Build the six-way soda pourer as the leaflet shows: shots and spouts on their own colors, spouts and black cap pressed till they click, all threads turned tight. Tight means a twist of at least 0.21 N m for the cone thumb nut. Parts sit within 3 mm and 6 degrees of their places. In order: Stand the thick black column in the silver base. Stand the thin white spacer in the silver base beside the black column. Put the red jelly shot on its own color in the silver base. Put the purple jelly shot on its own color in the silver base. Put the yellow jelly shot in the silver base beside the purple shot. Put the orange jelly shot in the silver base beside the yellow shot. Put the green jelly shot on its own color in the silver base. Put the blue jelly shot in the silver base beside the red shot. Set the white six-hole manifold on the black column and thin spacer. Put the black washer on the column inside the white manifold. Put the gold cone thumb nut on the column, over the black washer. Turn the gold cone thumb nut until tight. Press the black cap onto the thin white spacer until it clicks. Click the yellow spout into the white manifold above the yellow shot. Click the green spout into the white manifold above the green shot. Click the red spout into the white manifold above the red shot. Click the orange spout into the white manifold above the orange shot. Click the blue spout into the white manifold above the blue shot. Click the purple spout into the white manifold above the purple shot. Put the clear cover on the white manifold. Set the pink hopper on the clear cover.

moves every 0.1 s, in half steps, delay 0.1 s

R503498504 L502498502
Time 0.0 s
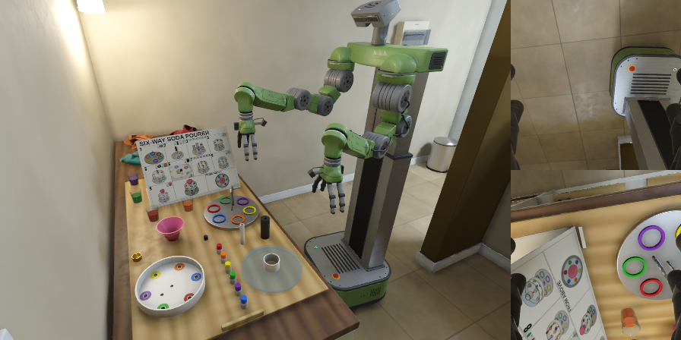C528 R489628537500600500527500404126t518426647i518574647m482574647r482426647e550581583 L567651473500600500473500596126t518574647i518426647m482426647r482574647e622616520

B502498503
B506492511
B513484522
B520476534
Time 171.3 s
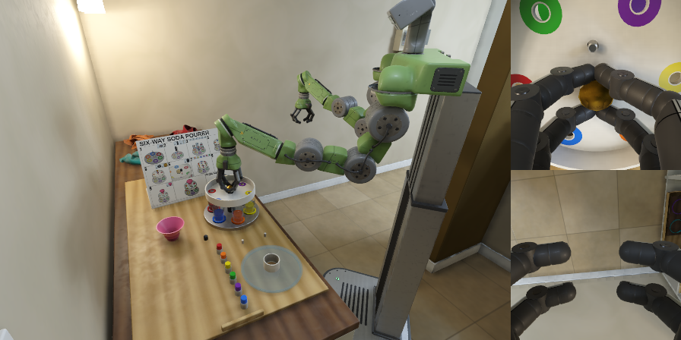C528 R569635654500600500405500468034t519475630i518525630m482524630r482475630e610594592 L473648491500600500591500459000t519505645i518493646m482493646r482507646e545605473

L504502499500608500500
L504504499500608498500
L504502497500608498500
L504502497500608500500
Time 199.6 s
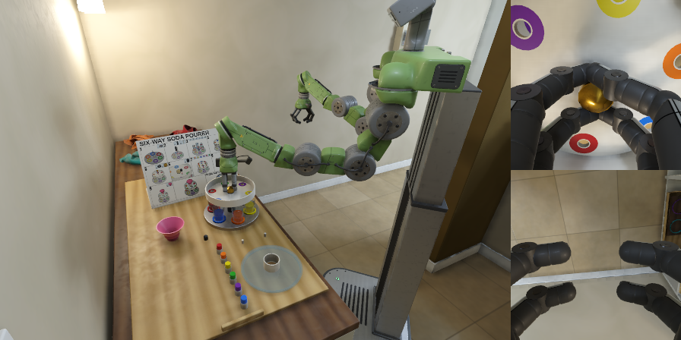C528 R569635654500600500405500468034t519475630i518525630m482524630r482475630e610594592 L473650491500600500505500400000t521499642i518492647m482498644r482506646e545609473

hold
L504496499500504500500t497486492i500535477m500528482r500466477
L504496499500522500500t497484490i500538473m500531478r500463473
L504496499500544502500e498498500
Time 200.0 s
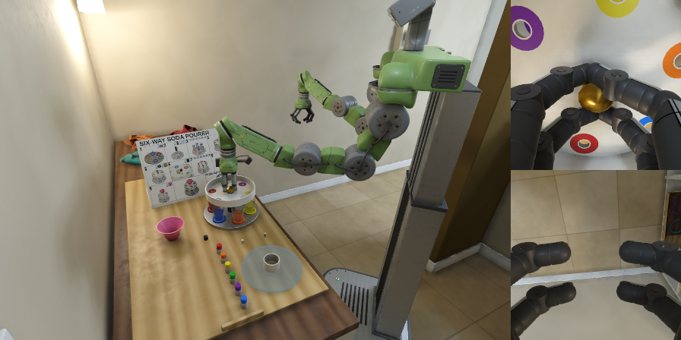C528 R569635654500600500405500468034t519475630i518525630m482524630r482475630e610594592 L473650491500600500504500400000t521499642i518492647m482498644r482505646e545608473

L504496499500554502500t497483490
L504496499500552500500t497486491i500535476m500528481r500466476
L504496499500532500500t497483490i500538473m500530478r500463473
hold
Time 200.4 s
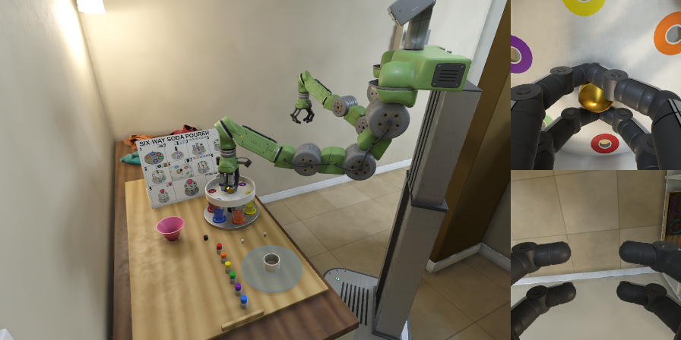C528 R569635654500600500405500468034t519475630i518525630m482524630r482475630e610594592 L473650491500600500469500405000t521499642i518492647m482498644r482506646e545609473

L504496497500502500500t497486491i500535476m500528481r500465476
Lt497483490i500538473m500530478r500463473
L504496499500504500500
L504496499500522500500m500531478
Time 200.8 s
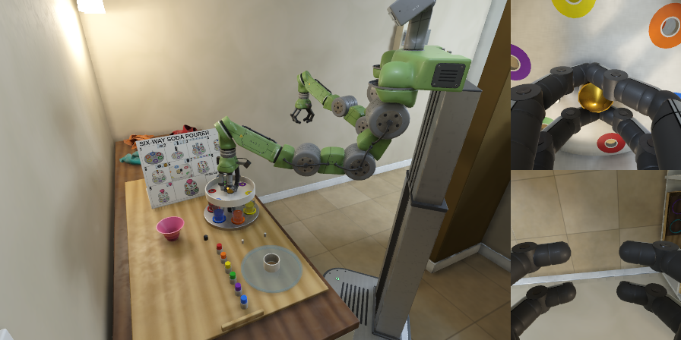C528 R569635654500600500405500468034t519475630i518525630m482524630r482475630e610594592 L473650491500600500464500407000t521498642i518492647m482498644r482506647e545609473

L504496497500544500500i500539472
L504496497500554502500t497483489
L504496497500552502500r500462472
L504496497500534500500
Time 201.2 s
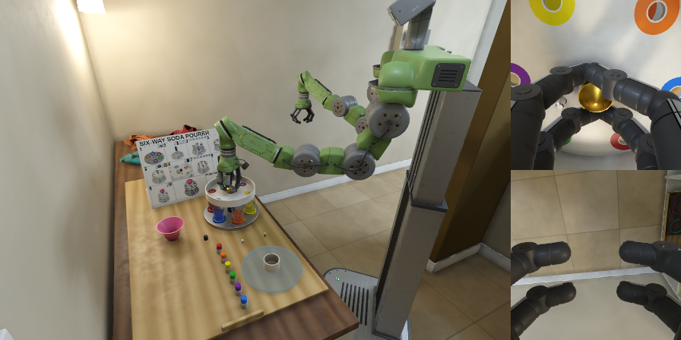C528 R569635654500600500405500468034t519475630i518525630m482524630r482475630e610594592 L473650491500600500440500420000t521498642i518491647m482498644r482506647e545610473

hold
hold
L504496497500524500500
L504496497500546500500
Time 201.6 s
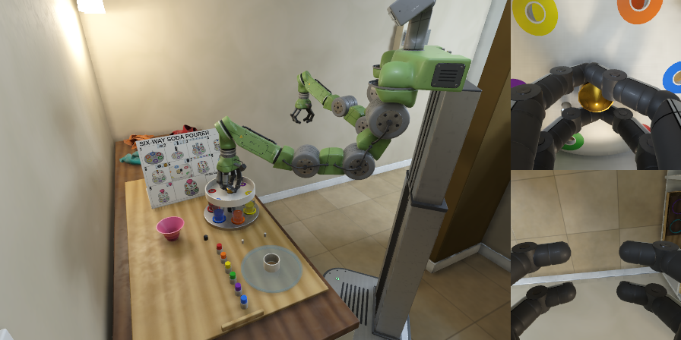C528 R569635654500600500405500468034t519475630i518525630m482524630r482475630e610594592 L473650491500600500429500429000t521498641i518491647m482499644r482506647e545611473

L504496497502556500500
L502496498502552500500t497484490
L502498498500532500500
L502496498500512500500
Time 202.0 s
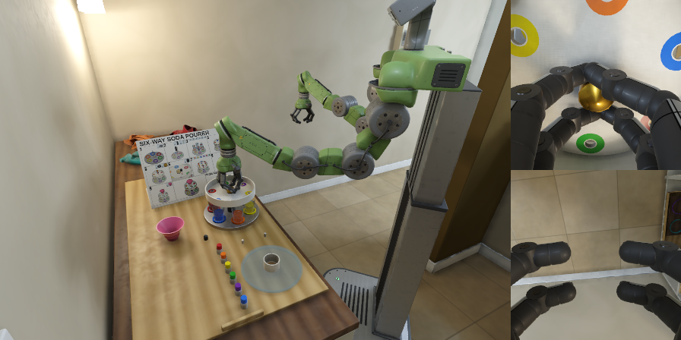C528 R569635654500600500405500468034t519475630i518525630m482524630r482475630e610594592 L473650491500600500409500460000t521497641i518491647m482499644r482506647e544612473

hold
hold
hold
L502498498500524500500
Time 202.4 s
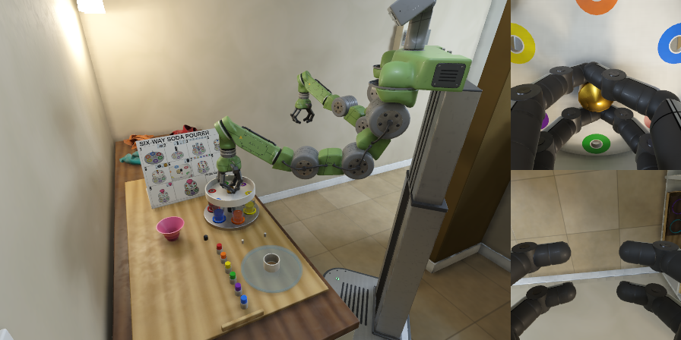C528 R569635654500600500405500468034t519475630i518525630m482524630r482475630e610594592 L473650491500600500407500464000t521497641i518491647m482499644r482507647e544612473

L502498498500548500500
L502496498500556500500
L502496498502552500500
L502496498502534500500r500460471
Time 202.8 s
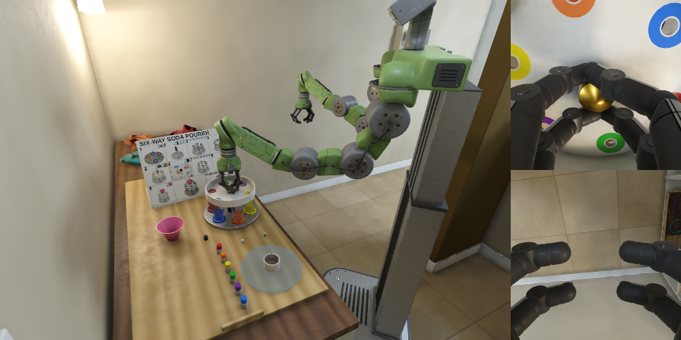C528 R569635654500600500405500468034t519475630i518525630m482524630r482475630e610594592 L473650491500600500400500491000t522496641i518491647m482499643r482507647e544613473

hold
Li500541471
hold
L502498498500504500500
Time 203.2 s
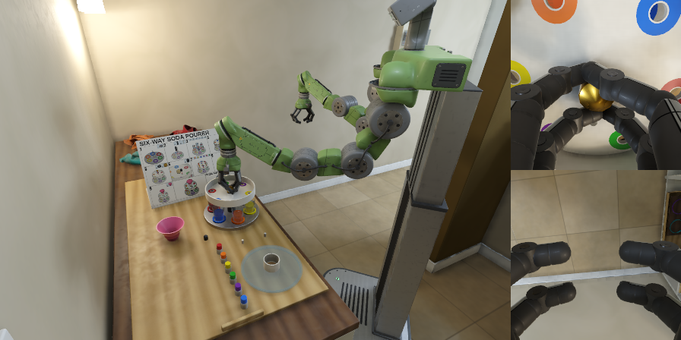C528 R569635654500600500405500468034t519475630i518525630m482524630r482475630e610594592 L473650491500600501400500505000t522496641i518490648m482500643r482508648e543614473

L502498498500518500500
Re498502502 L500498498500534500500e498492500
L500498498500540500500
L500498498500538500500
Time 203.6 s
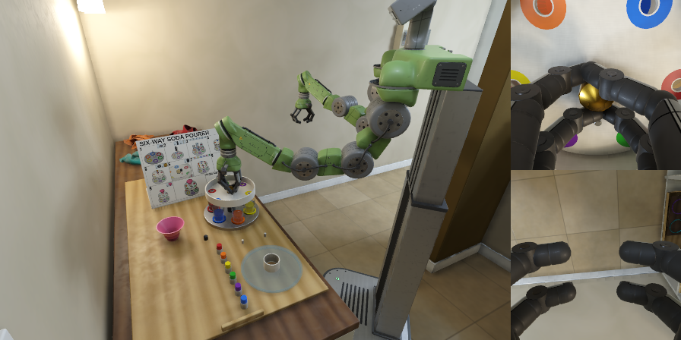C528 R569635654500600500405500468034t519475630i518525630m482524630r482475630e610594592 L473650491500600501402500521000t522495641i518490648m482500643r482508648e544613473

L500498498500526500500m500529478r500458470
Lt496486491
hold
hold
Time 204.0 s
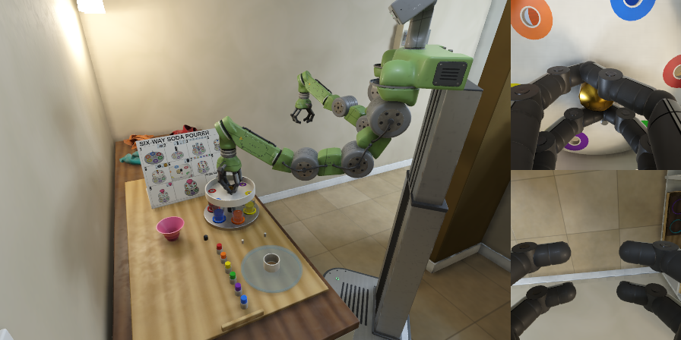C528 R569635654500600500405500468034t519475630i518525630m482524630r482475630e610594592 L473650491500600501406500534000t522494641i518489648m482501643r482509648e544614473

L502500498500500500500
Li500543471
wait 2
L502498498500500500500
hold
Lt496487490i500542471
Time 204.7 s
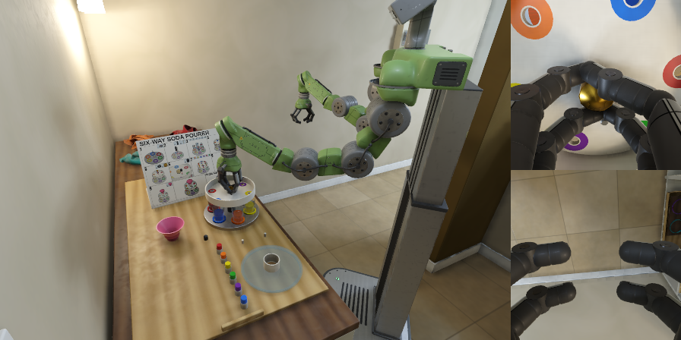C528 R569635654500600500405500468034t519475630i518525630m482524630r482475630e610594592 L473650491499600501406499533000t522495641i518489648m482501643r482509648e544614473

Li500541471m500528478r500459470
Lt498489490i500540473m500526479r500461471
Lt498500496i500526484m500512489r500475483
Lt498520503i500499497m500486500r500503496
L500498498t498533505i500480500m500469503r500521499
Lt498537507i500479502m500466505r500522501
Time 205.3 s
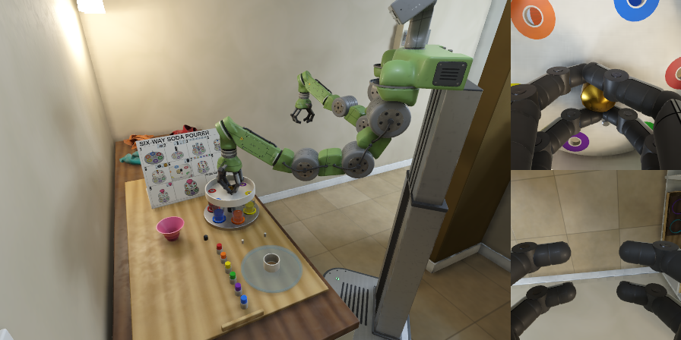C528 R569635654500600500405500468034t519475630i518525630m482524630r482475630e610594592 L474650491500600500406499533000t522499638i518489646m482497641r482511646e544614473

Lt499531505i500483502m500472504r500519502
Lt498508501i500493500m500491501r500507500
Lt498498500i500498499m500501500r500501499
Lt499494500i500500499m500505500r500498499
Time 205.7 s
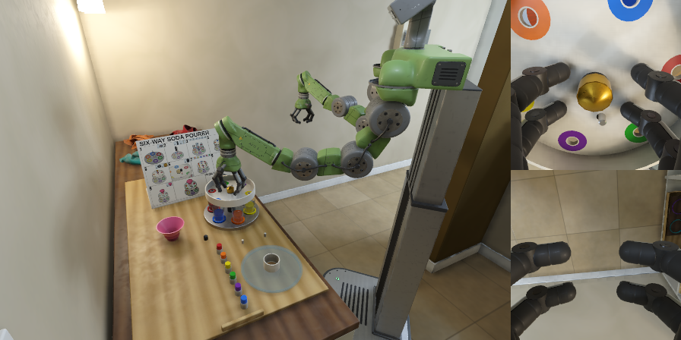C528 R569635654500600500405500468034t519475630i518525630m482524630r482475630e610594592 L473650491500600501406499534048t519534646i518471647m482466646r482531647e544613473

Lt500496500r500498500
Li500501500
hold
Lt500499501m500501500
Li500501500r500499500
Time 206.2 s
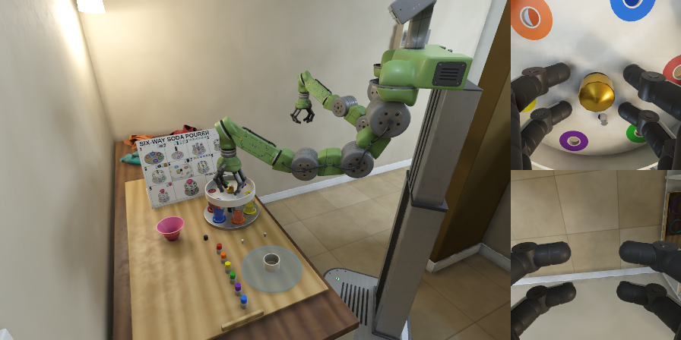C528 R569635654500600500405500468034t519475630i518525630m482524630r482475630e610594592 L473650491500600501406499534042t519529646i518471647m482471646r482529647e544614473

Lt499498501m500502500
Lm500501500r500499500
L502492498
L502466498500502500500
L499440496
L494428487500498500500
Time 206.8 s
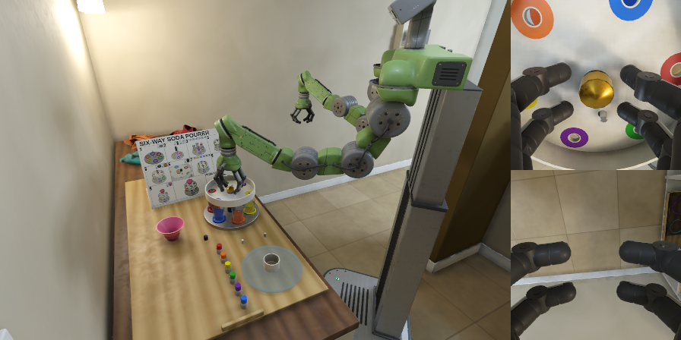C528 R569635654500600500405500468034t519475630i518525630m482524630r482475630e610594592 L473647491500600501406499534039t518527647i518472647m482472646r482528647e543611473

L487434472500492500500t500496500i500504500m500503500r500497500
L471460444500484500500t500495500i500505500m500504500r500495500
L457488422500476500500i500505500m500504500r500495500
L447504409500472500500m500502500r500498500
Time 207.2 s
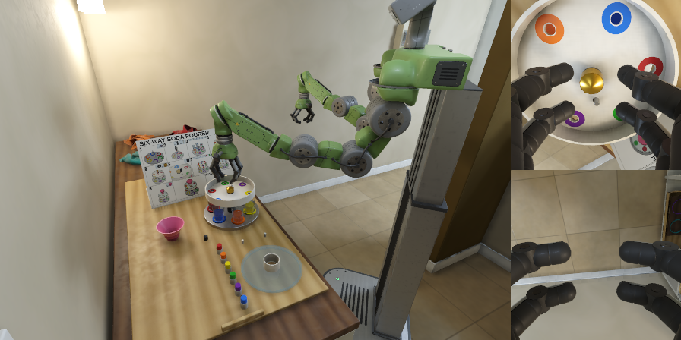C528 R569635655500600500405500468034t519475630i518525630m482524630r482475630e610594592 L469634485500600500404499529033t518524647i518475647m482474646r482525647e540600470

L445512405500472500500t500492498i500511497m500511498r500489497
L449524411500474500500t501500500i500501500m500502500r500499500
L460542423500476502500t500502500
L473570446498484502500
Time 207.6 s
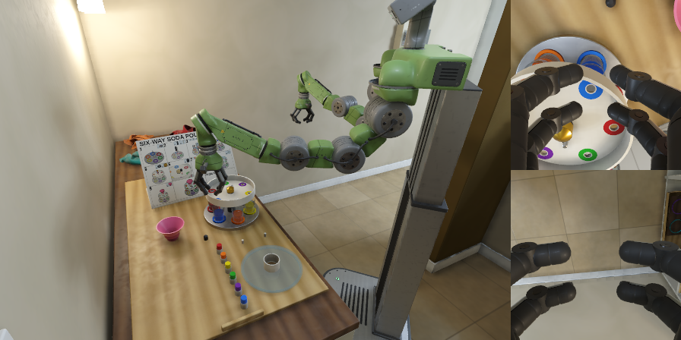C528 R569635654500600500405500468034t519475630i518525630m482524630r482475630e610594592 L457637466501600501400501508020t518518646i518482645m482481645r482518645e531598462

L483594466498490502500
L491604481499494504500
L494602487501496504500
L498584490500498502500
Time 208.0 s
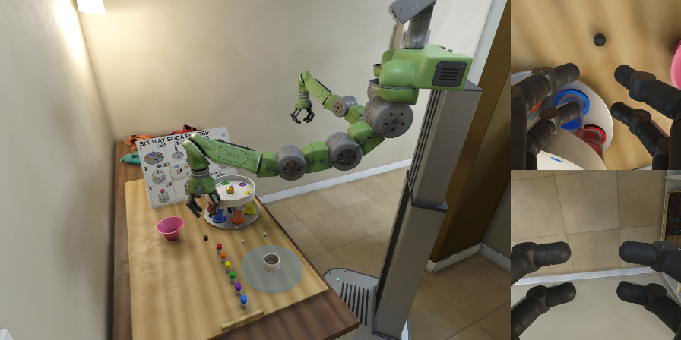C528 R569635654500600500405500468034t519475630i518525630m482524630r482475630e610594592 L452656457501600500400501499028t518522646i518479647m482479646r482522647e529606458

L499560494
L502532500
hold
hold
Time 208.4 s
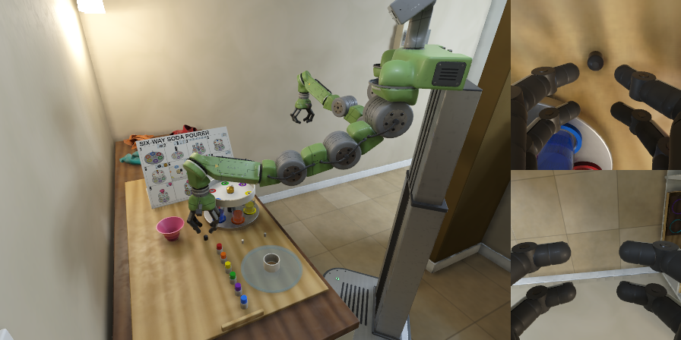C528 R569635654500600500405500468034t519475630i518525630m482524630r482475630e610594592 L452669456501600501400501498028t518522646i518478647m482478646r482522647e529609457

hold
hold
L502502498
L504522497
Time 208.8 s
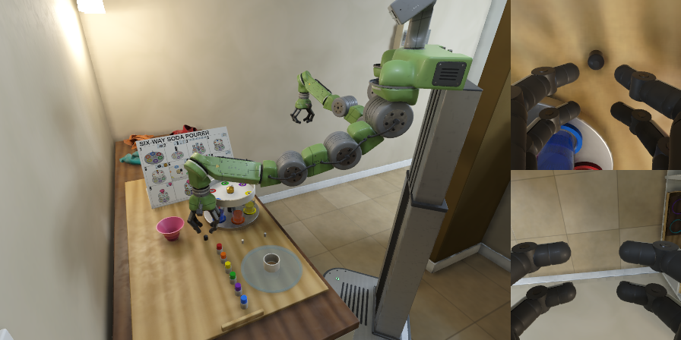C528 R569635654500600500405500468034t519475630i518525630m482524630r482475630e610594592 L452669456500600501400500498028t518522646i518478647m482478646r482522647e529609457

L503538495
L504528497
hold
hold
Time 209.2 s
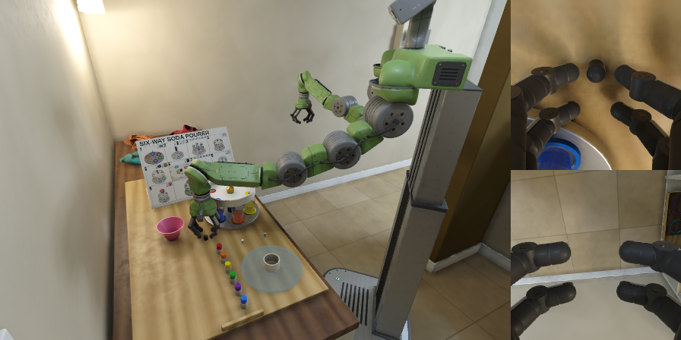C528 R569635654500600500405500468034t519475630i518525630m482524630r482475630e610594592 L452675455500600501400500498028t518522646i518478647m482478646r482522647e529610457

L504498499t500497500i500503500m500502500r500497500
Lt500495500i500505500m500504500r500495500
Li500505500r500495500
Lt500495500i500505500m500504500r500495500
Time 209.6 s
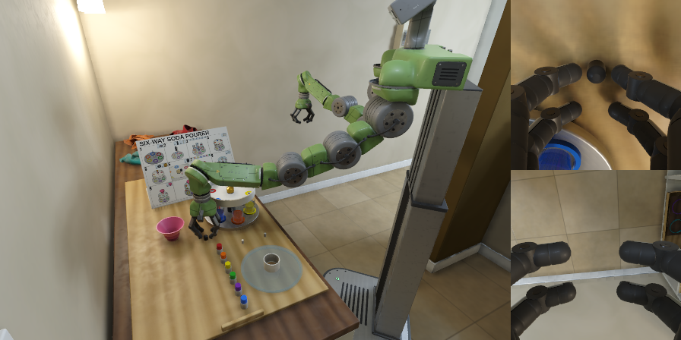C528 R569635654500600500405500468034t519475630i518525630m482524630r482475630e610594592 L452675455500600501400500498021t518519646i518482647m482481646r482519647e529610457

Lt500495500i500505500m500504500r500495500
Lt500495500i500505500m500504500r500495500
Lt500495500i500505500m500504500r500495500
Lt500501500i500500499m500504501r500495500
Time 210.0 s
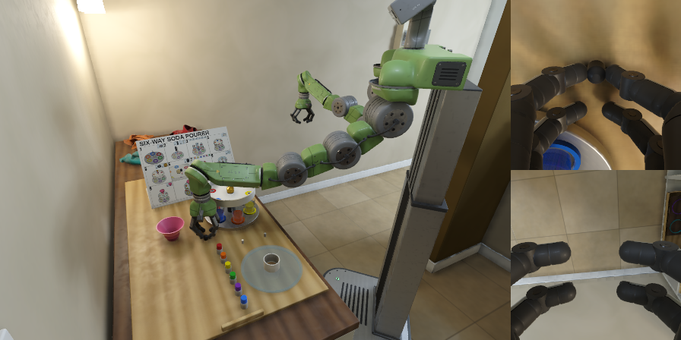C528 R569635654500600500405500468034t519475630i518525630m482524630r482475630e610594592 L452675455500600501400500498012t518514647i518486647m482485646r482513647e529610457

Li500500499m500504500r500495500
Lm500505500r500495500
Lm500505500r500495500
Lm500505500r500496500
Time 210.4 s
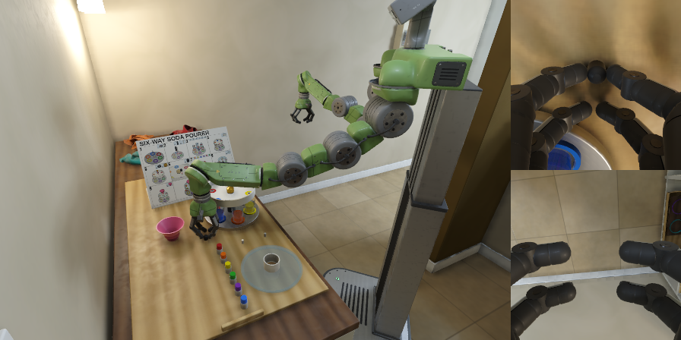C528 R569635654500600500405500468034t519475630i518525630m482524630r482475630e610594592 L452675455500600501400500498014t518515647i518485647m482491647r482507647e529610457

Lm500505500
Lt500487495i500518493m500517492r500483491
Lt500475487i500534481m500532478r500467477
Lt500468480i500543469m500541465r500457464
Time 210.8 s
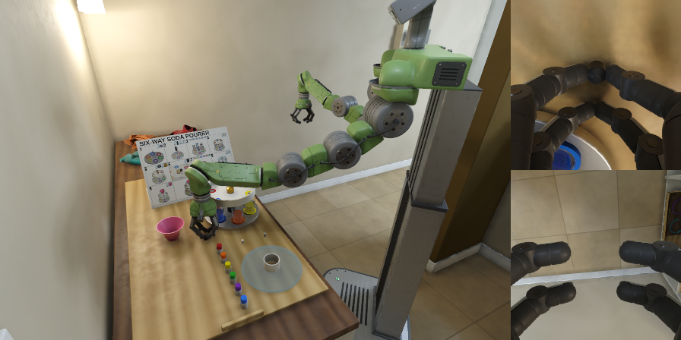C528 R569635654500600500405500468034t519475630i518525630m482524630r482475630e610594592 L452675455500600501400500498010t518513646i518488646m482494647r482505647e529610457

Li500542470m500540467r500459466
hold
Lt500471482
Lm500539469
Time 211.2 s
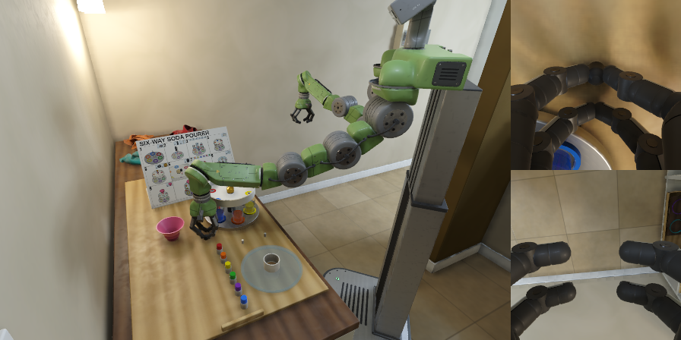C528 R569635654500600500405500468034t519475630i518525630m482524630r482475630e610594592 L452675455500600501400500498007t518512645i518488646m482495645r482504646e529610457

hold
L504492499
L502470500
L502442500
L504414499
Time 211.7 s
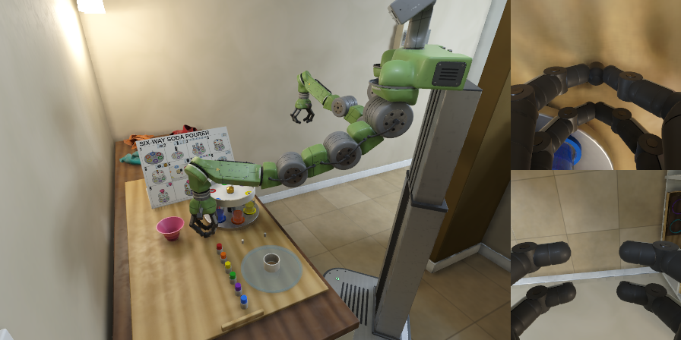C528 R569635654500600500405500468034t519475630i518525630m482524630r482475630e610594592 L452671455500600501400500498007t518512645i518488646m482495645r482504646e529610457

L504396501
L507392509
L511394519
L520408537
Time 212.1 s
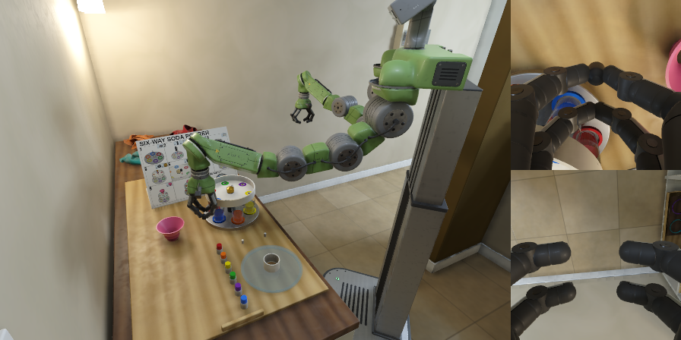C528 R569635654500600500405500468034t519475630i518525630m482524630r482475630e610594592 L452650457499600500400499498007t518512645i518488646m482495645r482504646e529605457

L529426558500498498500
L539452579
L545476592
L548488600
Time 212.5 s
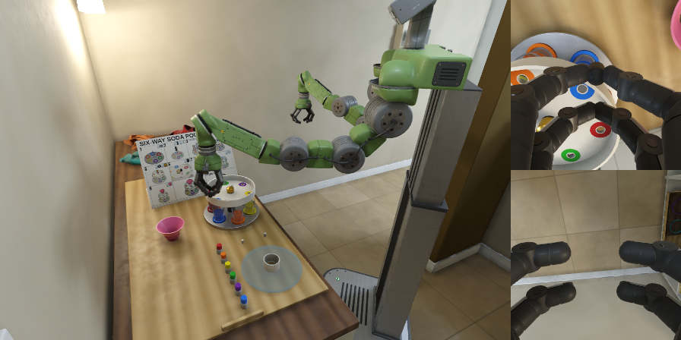C528 R569635654500600500405500468034t519475630i518525630m482524630r482475630e610594592 L459636470499600500400499497007t518512645i518488646m482495645r482504646e531599463

L548492600500498498500
L548494598
L547498594
L541514581
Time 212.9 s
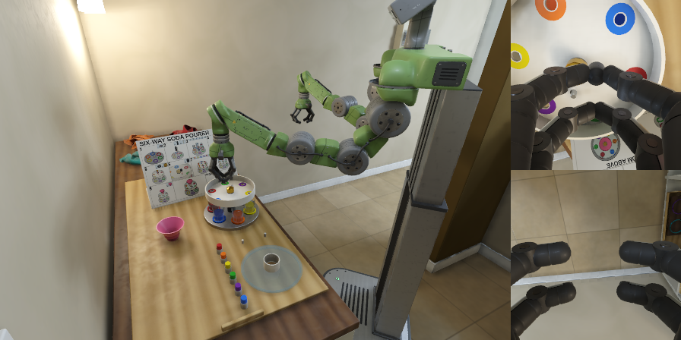C528 R569635654500600500405500468034t519475630i518525630m482524630r482475630e610594592 L470635495499600499400499496007t518512645i518488646m482495645r482504646e540598475

L532530564
L518544538
L508546515
L504530501
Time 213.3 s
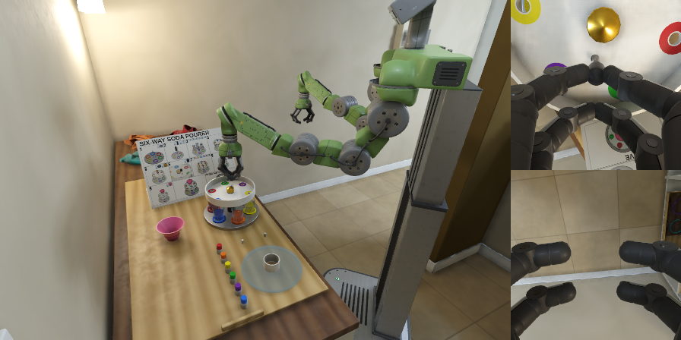C528 R569635655500600500405500468034t519475630i518525630m482524630r482475630e610594592 L474642504500600499400500496007t518512645i518488646m482495645r482504646e543602479

hold
L502498498
Lt501471483i499542469
hold
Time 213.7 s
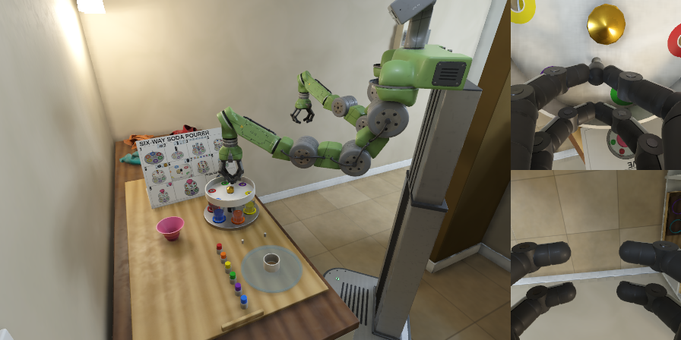C528 R569635654500600500405500468034t519475630i518525630m482524630r482475630e610594592 L474645505500600500400500496007t518512645i518488646m482495645r482504646e544605479

L502502498
L501506496498498500500
L501510496e496498503
L501512496e498498500
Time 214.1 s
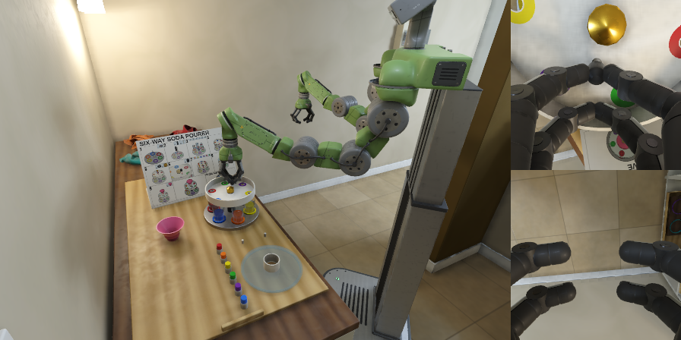C528 R569635654500600500405500468034t519475630i518525630m482524630r482475630e610594592 L474646504500600499400500496007t519512645i518488646m482495645r482504646e544605479

L504512497e498504500
L504512497e496506501
hold
hold
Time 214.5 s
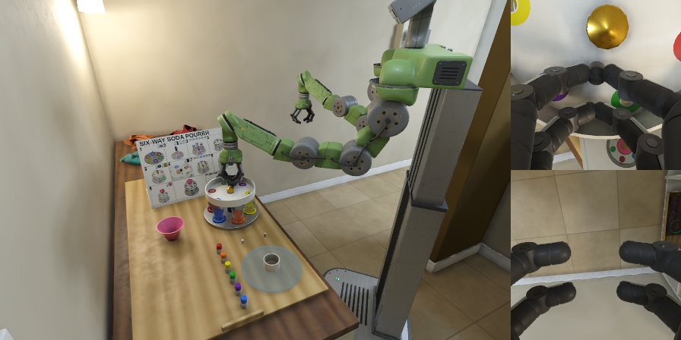C528 R569635654500600500405500468034t519475630i518525630m482524630r482475630e610594592 L474648504500600499400500496007t519512645i518488646m482495645r482504646e544606479

L504500497500500500500
hold
hold
hold
L504508497t499465477i500548459m500545458r500453456
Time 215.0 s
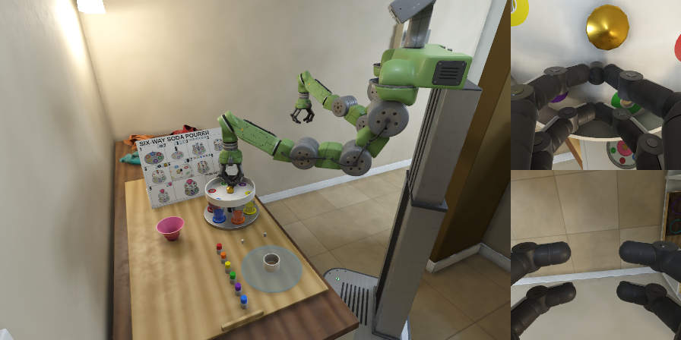C528 R569635654500600500405500468034t519475630i518525630m482524630r482475630e610594592 L474649504500600499400500496007t519512645i518488646m482495645r482504646e544606479

L504518497t499464476i500549457m500546456r500452454
L504526497r500452453
L504534497t500464475i500549457m500546455
L504542499t501463474i500549459
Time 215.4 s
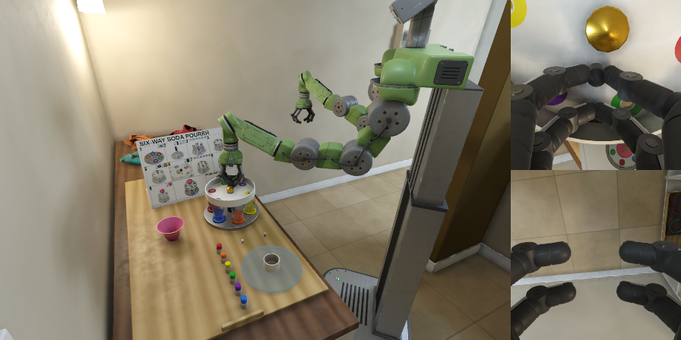C528 R570635654500600500405500468034t519475630i518525630m482524630r482475630e610594592 L474649504499600498400499496007t518512645i518489644m482495645r482504646e544607479

L504548499
L504548497
L506546497
L506532497
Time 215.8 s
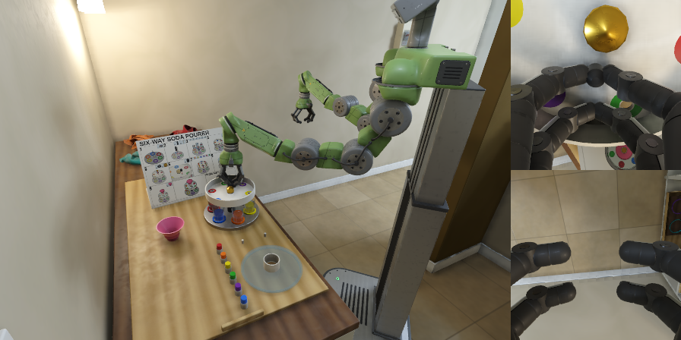C528 R570635654500600500405500468034t519475630i518525630m482524630r482475630e610594592 L474650504498600497400497496007t519511644i518488644m482495645r482504645e544607480

L506518497
L504506497
L506496497
L506494497
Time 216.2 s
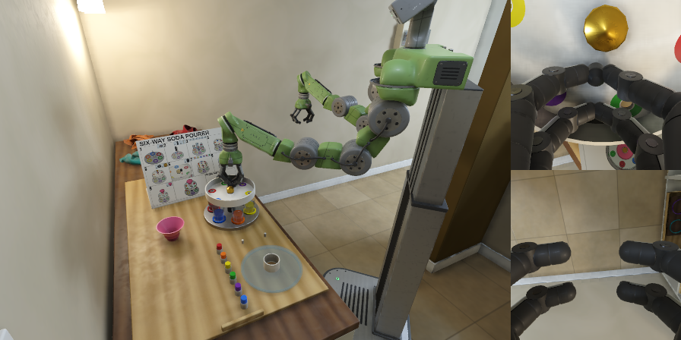C528 R569635654500600500405500468034t519475630i518525630m482524630r482475630e610594592 L474650504500600497400500496007t519511644i518488645m482495645r482504645e544606480

hold
hold
hold
Lt500471483i500541472m500539469r500460468
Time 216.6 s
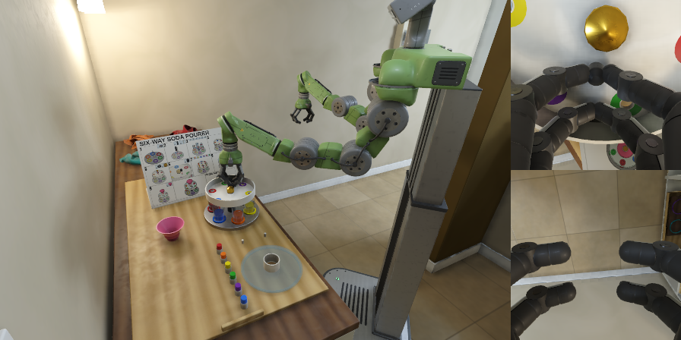C528 R569635654500600500405500468034t519475630i518525630m482524630r482475630e610594592 L474649504500600498400500496007t519511645i518488645m482495645r482504645e544606479

Lt500489495i500516493m500516492r500484492
Lt500501500i500500501m500500501r500500501
Lt500501500i500499500m500499500r500501500
Lt500501499i500499499m500499499r500501499
Lt500501499i500499499m500499499r500501499
Lt500504500i500495500m500495500r500505500
Lt500507501i500494501m500490500r500511500
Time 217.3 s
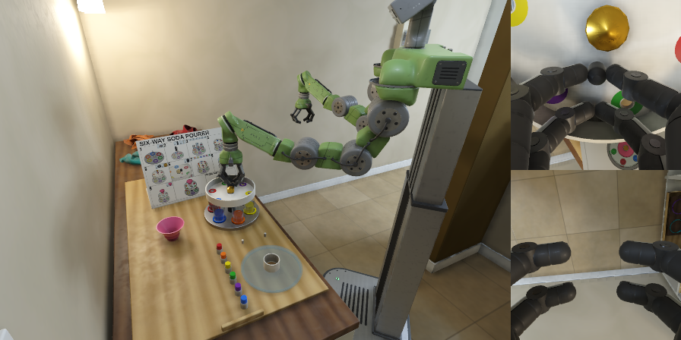C528 R569635654500600500405500468034t519475630i518525630m482524630r482475630e610594592 L474649504500600499400500496013t519515645i518486645m482492646r482507646e544606479

Lt500505501r500511500
Lt500502501i500499501m500493501
L502494498t500498501
L502472498
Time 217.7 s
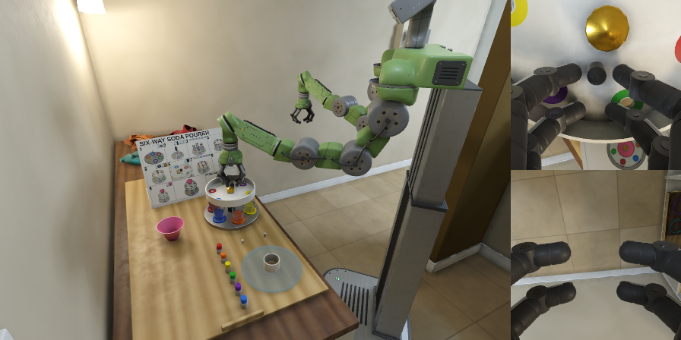C528 R569635654500600500405500468034t519475630i518525630m482524630r482475630e610594592 L474649504500600499400500496024t519521646i518480646m482483646r482517646e544606479

L501446496m500499500
L502432488500496500500
L502434473500488500500t500503500i500497500m500497500r500503500
L501458445500474500500
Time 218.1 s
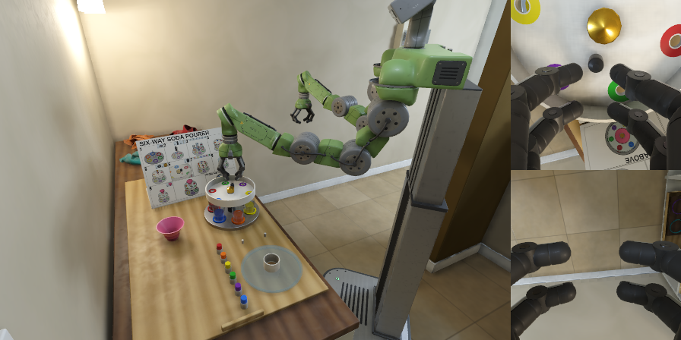C528 R569635654500600500405500468034t519475630i518525630m482524630r482475630e610594592 L474639503500600499400500495021t519519647i518481647m482481647r482519646e544599479

L499484417500462500500
L499502401500454500500i500499500
L497508393500450500500
L499510391500448500500
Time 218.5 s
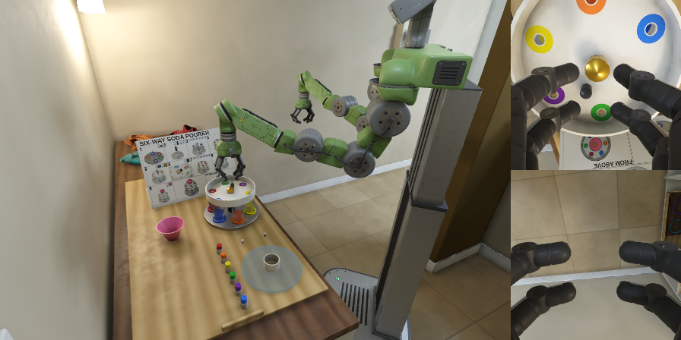C528 R569635654500600500405500468034t519475630i518525630m482524630r482475630e610594592 L474634488500600499405499469027t519522647i518478647m482479647r482521646e545596472

L499512393500448500500
L499514393500448500500
L498516395500450500500
L498530399500452502500
